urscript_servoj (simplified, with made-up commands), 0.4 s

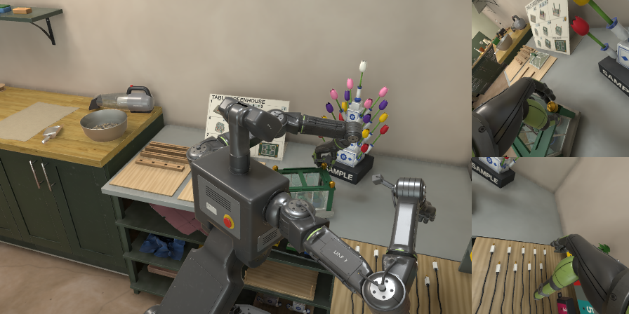R joints 89 105 -61 127 -88 78 -156, 333 -419 254, 0 0 -100, 100 0 0, 96, tips 15 -12 123, 21 106 124, 4 106 125, -13 107 122, -28 104 102. L joints 103 -9 -109 47 95 -116 148, 539 35 168, 0 0 -100, 15 -99 0, 29, tips 15 -25 125, 24 -69 126, 6 -68 126, -10 -41 66, -22 -39 60. Torso joints 367. Base. Camera -652 -740 1065, 57 63 -53, 74 -67 -1
right: servoj([1.5616, 1.8255, -1.0699, 2.2113, -1.5296, 1.3696, -2.7211])
right: rq_move(0)
right: set_thumb([0.015, -0.012, 0.123])
right: set_index([0.021, 0.106, 0.124])
right: set_middle([0.004, 0.106, 0.125])
right: set_ring([-0.013, 0.107, 0.122])
right: set_little([-0.028, 0.104, 0.102])
left: servoj([1.7942, -0.1549, -1.9033, 0.8137, 1.6532, -2.0218, 2.5770])
left: rq_move(179)
left: set_thumb([0.015, -0.025, 0.125])
left: set_index([0.024, -0.069, 0.126])
left: set_middle([0.006, -0.068, 0.126])
left: set_ring([-0.010, -0.041, 0.066])
left: set_little([-0.022, -0.039, 0.060])
set_torso([0.367])
set_base([0.000, 0.000, 0.0000])

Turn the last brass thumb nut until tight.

right: servoj([1.5604, 1.8272, -1.0723, 2.2146, -1.5315, 1.3663, -2.7194])
left: servoj([1.8149, -0.0306, -1.8428, 1.1232, 1.4907, -1.9258, 2.4024])
left: rq_move(246)
left: set_thumb([0.015, -0.035, 0.123])
left: set_index([0.023, -0.062, 0.125])
left: set_middle([0.006, -0.061, 0.124])
left: set_ring([-0.010, -0.041, 0.064])
left: set_little([-0.021, -0.039, 0.058])
set_torso([0.368])
